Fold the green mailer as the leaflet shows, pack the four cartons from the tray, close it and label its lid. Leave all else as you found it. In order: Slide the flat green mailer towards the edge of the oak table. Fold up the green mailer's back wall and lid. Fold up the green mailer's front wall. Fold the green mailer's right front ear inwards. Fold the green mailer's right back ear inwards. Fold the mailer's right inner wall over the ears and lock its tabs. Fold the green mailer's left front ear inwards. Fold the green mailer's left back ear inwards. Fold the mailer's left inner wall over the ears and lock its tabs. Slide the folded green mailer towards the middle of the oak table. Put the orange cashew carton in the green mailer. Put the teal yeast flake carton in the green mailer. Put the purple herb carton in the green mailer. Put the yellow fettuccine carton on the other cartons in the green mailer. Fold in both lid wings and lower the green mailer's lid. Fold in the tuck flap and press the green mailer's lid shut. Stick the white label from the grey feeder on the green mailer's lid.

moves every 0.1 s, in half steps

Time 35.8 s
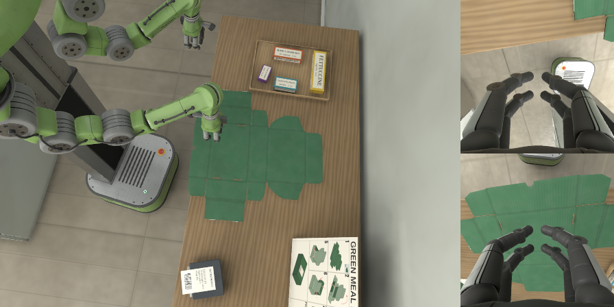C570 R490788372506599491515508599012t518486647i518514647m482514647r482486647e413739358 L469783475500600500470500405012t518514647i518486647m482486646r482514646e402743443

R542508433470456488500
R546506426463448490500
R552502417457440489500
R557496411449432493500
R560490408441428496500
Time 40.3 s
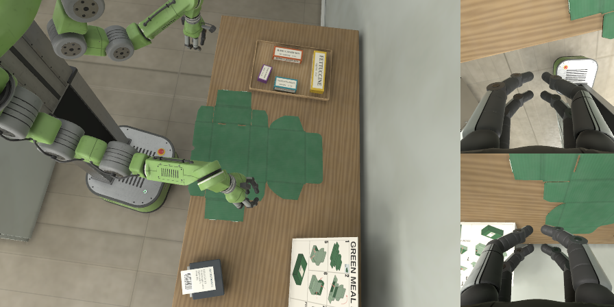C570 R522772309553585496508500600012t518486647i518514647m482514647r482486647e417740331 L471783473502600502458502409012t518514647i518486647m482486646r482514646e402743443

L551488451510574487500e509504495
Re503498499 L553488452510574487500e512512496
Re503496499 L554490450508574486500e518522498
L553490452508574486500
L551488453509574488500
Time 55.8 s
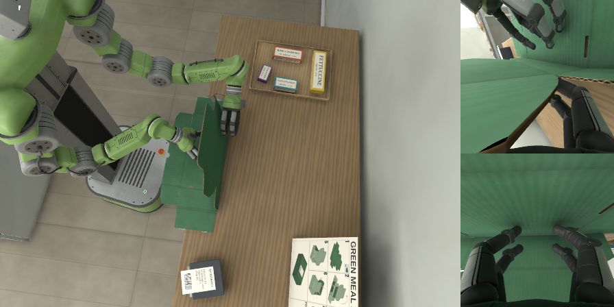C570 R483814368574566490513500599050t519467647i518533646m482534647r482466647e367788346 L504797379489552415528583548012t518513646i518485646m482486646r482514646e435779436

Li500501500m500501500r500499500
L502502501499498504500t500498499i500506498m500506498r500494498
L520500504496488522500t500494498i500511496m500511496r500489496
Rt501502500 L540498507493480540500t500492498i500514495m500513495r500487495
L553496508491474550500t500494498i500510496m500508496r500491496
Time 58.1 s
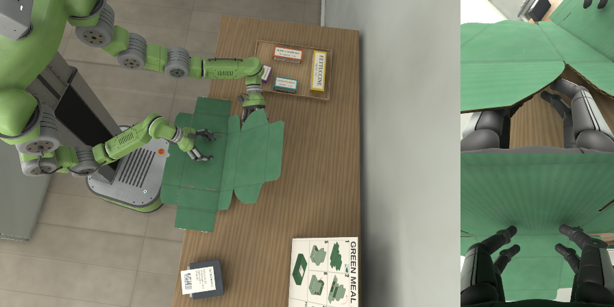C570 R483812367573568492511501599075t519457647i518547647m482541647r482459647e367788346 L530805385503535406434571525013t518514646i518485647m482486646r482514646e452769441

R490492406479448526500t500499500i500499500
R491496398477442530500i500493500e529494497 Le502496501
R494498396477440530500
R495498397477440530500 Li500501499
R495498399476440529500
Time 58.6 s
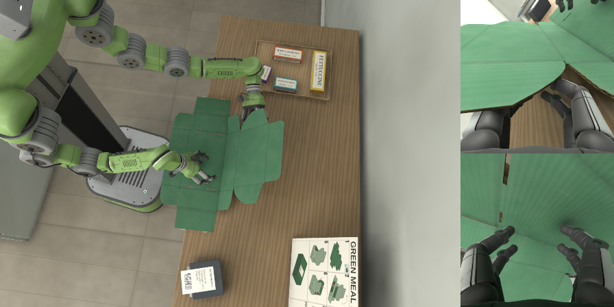C570 R481812342553584509460516590073t519456647i518545647m482544647r482456647e375785343 L530805385503535406434571525012t518514646i518486647m482486646r482514646e452769441

R492498400476440529500
R492500400477442530500
R492498400477442530500
R494500401476442529500
R494500401476442529500
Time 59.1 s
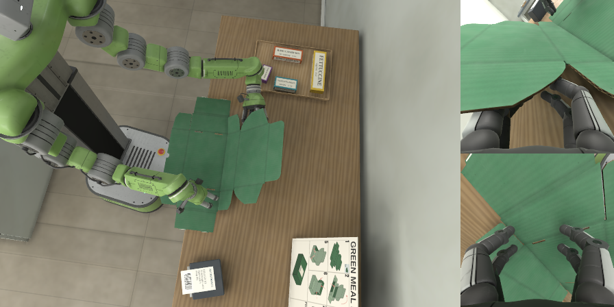C570 R479812316524596512417514554073t519456647i518544647m482544647r482456647e394777334 L530805385503535407434571525011t518514646i518486646m482486646r482514646e452769441

R493500403475442531500 Li500500501
R491500402475442531500
R493506424480454524500
R496522462489476513500
R497534492
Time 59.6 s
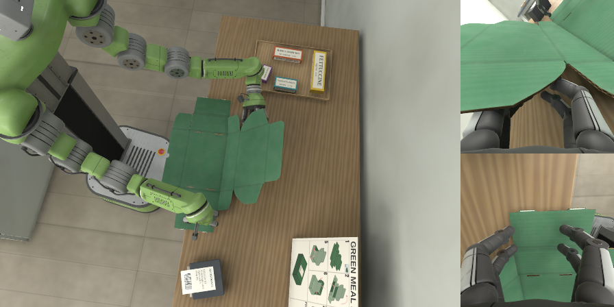C570 R477814296500600501401500513073t519456647i518544647m482544647r482456647e408770325 L530805385503535407434571525012t518514646i518486647m482486646r482514646e452769441

R497536501
R497526501 L488490497501506492500
R495526502m500499500 L473478492503520475500
Ri500498500 L461472485503530465500i500499499
L457468483504534458500
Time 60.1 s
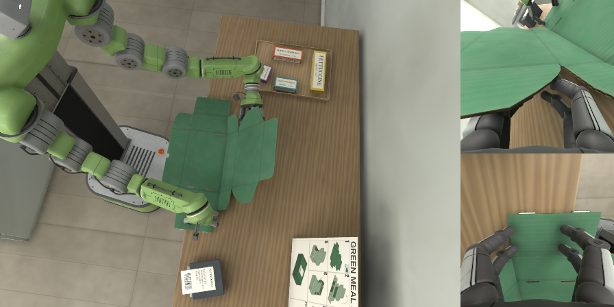C570 R477817296500600499401500513074t519456647i518545646m482545646r482456646e408771325 L525801384498536407448579532012t518514646i518486647m482486646r482514646e450770440

Rm500498501 L455472482504532458500
R495524502i500497501 L453474483502532456500
L451482483502530456500
Ri500496501m500497501 L450488485505528455500
Rr500498501 L449496486508526454500i500500501
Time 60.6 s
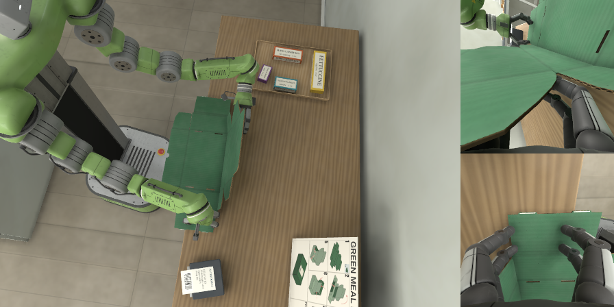C570 R477817296500600500401500513074t519456647i518546646m482546646r482457646e409771325 L513796381489542410492590543012t518514646i518485646m482486646r482514646e443773438

Ri500495501 L449504488509524454500
Rm500496502r500498502 L454512491509524454500i500501501
Ri500494501 L457516494511526455500
L461522495512528458500t500501501
Rm500496501r500498501 L463526496512528458500
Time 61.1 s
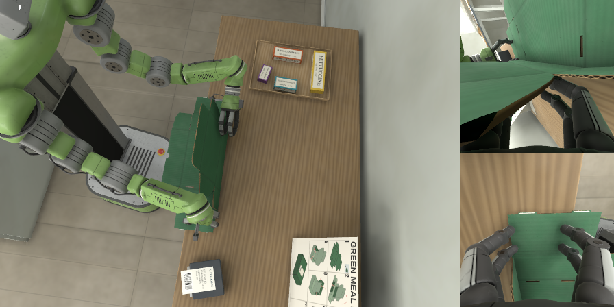C570 R477817296500600500401500513074t519456647i518545647m482545647r482457647e409771325 L503798379489554416533581548013t518514646i518485647m482486646r482514646e433779436

L465528495512530458500
Ri500494501m500495501r500497501 L467526496514530458500i500503499
L472522493513530462500
Ri500494501 L479522494511528468500
L485520494507526471500t500499500i500506498
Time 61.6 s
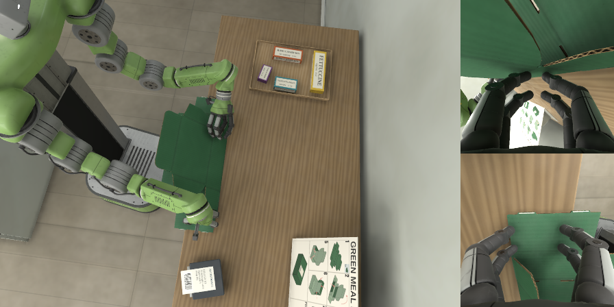C570 R477817296500600500401500513073t519456647i518544647m482544647r482456647e409771325 L494804379491566426573555540016t518515647i518482648m482486646r482514646e427783434

Ri500494500 L484526496508524473500i500507498
L484528498508520480500
Rr500498500 L487530501506512490500i500509498
Rm500496500 Li500509498
R497526501
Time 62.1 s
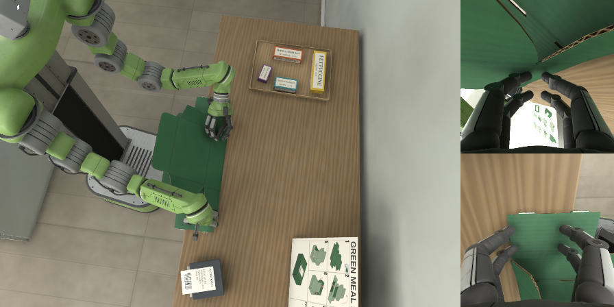C570 R477817296500600500401500513072t519456647i518544647m482544647r482455647e409771325 L492804378492569429585543531014t518514647i518483646m482486646r482514646e426783434

Li500509499
Li500510499
hold
Li500511498
Rr500499501 Li500512498
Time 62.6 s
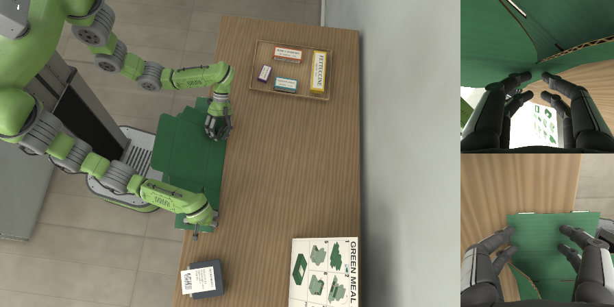C570 R477817296500600500401500513072t519456647i518544646m482544646r482455646e409771325 L492805378491569429585543531015t518514647i518483647m482486646r482514646e425784434

Li500512497
Li500513497
hold
Rr500500501 Li500514496
Rm500497501
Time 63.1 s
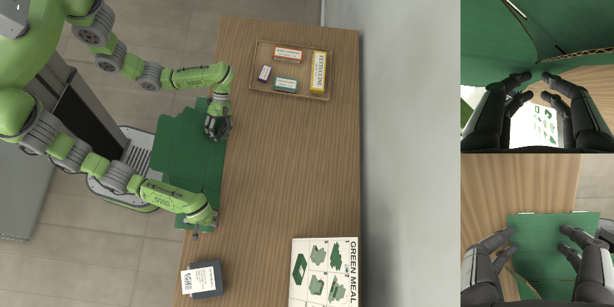C570 R477817296500600500401500513072t519456647i518544646m482544646r482455646e409771325 L492805378491570429585543531015t518514647i518483648m482486646r482514646e425784434

L499522504i500515496
Li500515495
Li500516495
hold
hold
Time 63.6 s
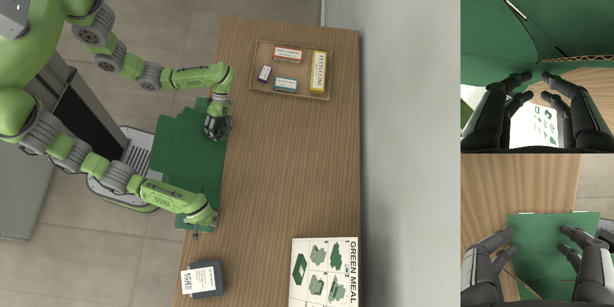C570 R477817296500600500401500513072t519456647i518544646m482544646r482455646e409771325 L492805378491570429585543531014t518514647i518483648m482486646r482514646e425784434

Rr500501501 Li500517494
hold
Li500518493
hold
Ri500494501 Li500519493
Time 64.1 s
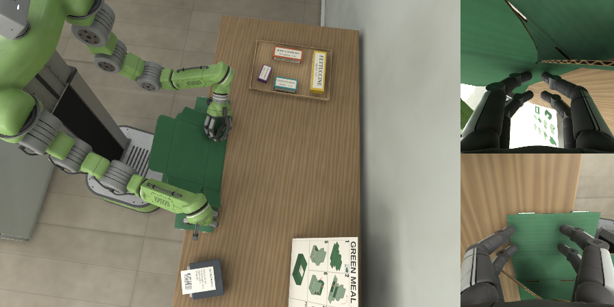C570 R477817296500600500401500513073t519456647i518544646m482544646r482455647e409771325 L491806378491570429585543531014t518514647i518484647m482486646r482514646e425784434

hold
Li500519492
Rm500497501 Li500520492
Rr500501501
hold
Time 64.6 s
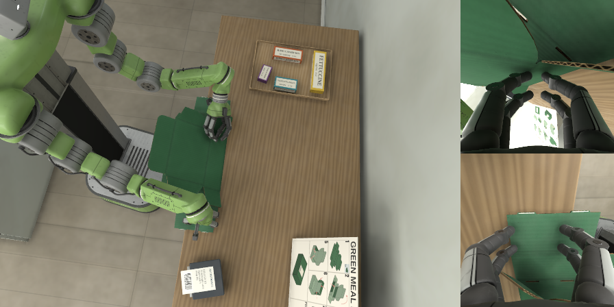C570 R477817296500600500401500513072t519456647i518544647m482544647r482455647e409771325 L491806378491570429585543531014t518514647i518484647m482486646r482514646e425784434

Rr500502501 Li500521491
hold
hold
Li500522491
hold
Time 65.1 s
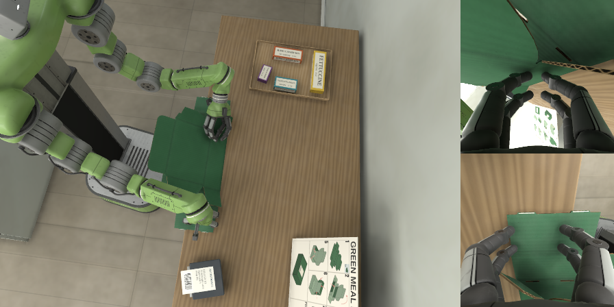C570 R477817296500600500401500513073t519456647i518544647m482544647r482456647e409771325 L491806378491570429585543531014t518514647i518484647m482486646r482514646e425784434

Rm500498501 Li500522490
Ri500493500 Li500523490
hold
hold
Rr500502500 L515506506499486514500i500524489
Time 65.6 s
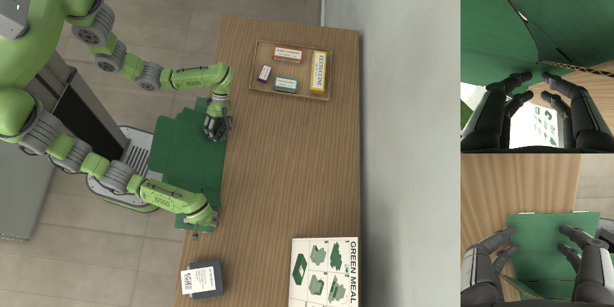C570 R477817296500600500401500513072t519456647i518543647m482544647r482456647e409771325 L491806378491570429585543531014t518514647i518484647m482486646r482514646e425784434

Ri500494500 L523498507495472530500
Ri500495500 L530490505493466538500
L533486504491468539500
L533478502488468541500t501501500i500492504
Ri500496500 L532476502488468541500i500485506
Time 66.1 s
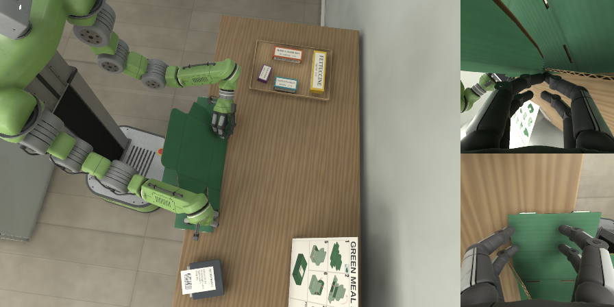C570 R478817296500600500401500513071t519456647i518543646m482545647r482457646e409771325 L498803379489561422557568546000t518515647i518502640m482486646r482514646e430781435

Rm500496501 L532476500489470543500i500484506
L535478499489472543500i500490504
Ri500497501m500496501 L539482498489474545500
L545488501489474545500
Rm500495501 L551494503491474546500
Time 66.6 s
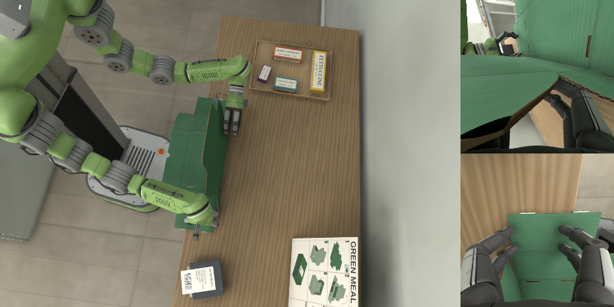C570 R477817296500600500401500513071t519456647i518543646m482545647r482457646e409771325 L507797379487548413514587547012t519514647i518487647m482486646r482514646e439776437

Ri500498501 L554498504493476545500
Rr500500502 L560504506495476545500
L561508509496478542500
L541508505498486527500
Ri500499500m500494500r500499501
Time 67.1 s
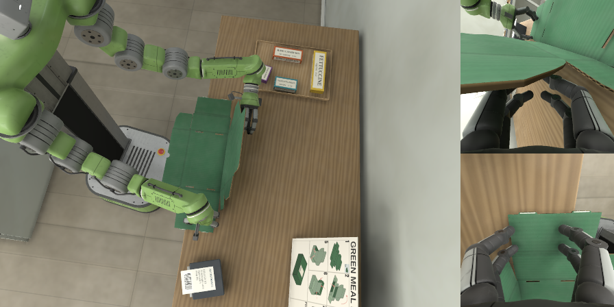C570 R478817296500600500401500513071t519456647i518543647m482545647r482457647e409771325 L521798381487539409474587541012t519514647i518486647m482486646r482514646e452767438

hold
R493526502500500500500
Rm500493501
Ri500500501r500499501
Ri500501501 L501502496
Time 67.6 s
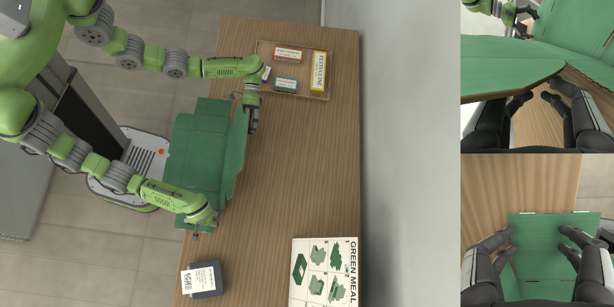C570 R477817296500600500401500513071t519456647i518542646m482545646r482457647e408771325 L521798381488539409474587541012t519514647i518486647m482486646r482514646e452768439

hold
L500502496
Ri500501501
Ri500502501r500498500
hold
Rm500492501 L487498495502506490500
Rm500492500r500498500 L461496491504514469500
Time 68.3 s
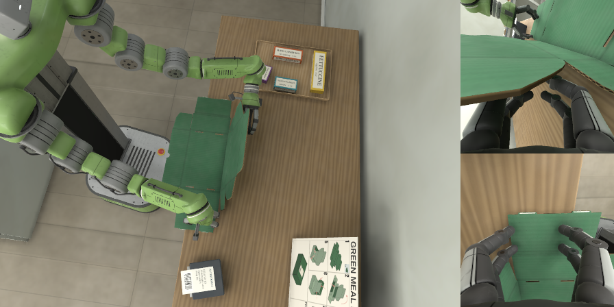C570 R477817296500600500401500513071t519456647i518543647m482545647r482457646e409771325 L520798381488540409476588542012t519514647i518486647m482486646r482514646e451768438

Ri500503501 L438496488505522455500
Rr500497501 L430496485507526449500
L436500488510528448500t499500500
Ri500504501 L445510491511528451500
L453518494510530452500
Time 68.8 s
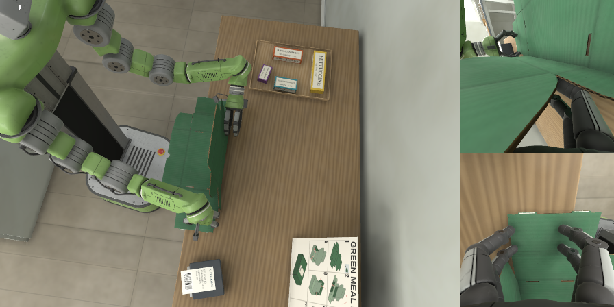C570 R477817296500600500401500513071t519456647i518542647m482544646r482456646e409771325 L505798379489552415524584548012t518514647i518486647m482486646r482514646e436777436

Ri500505501 L459526495512532453500
L463526496514532454500
Rr500497501 L464526494514532454500
Ri500506501 L468524494512532458500
Rm500493501 L477524493510530465500
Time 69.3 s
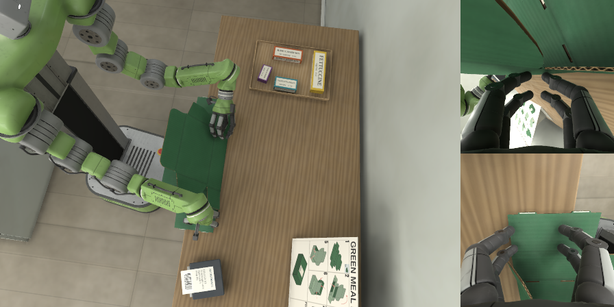C570 R477817296500600499401500513071t519456647i518542647m482543646r482456647e409771325 L495804379490565424567560543016t518514647i518483647m482486646r482514646e428782435

Ri500507500 L483522493509526471500i500504499
L485522494508524473500i500506499
L486524497506520479500i500507498
Li500508498
L493526502505504498500i500508499
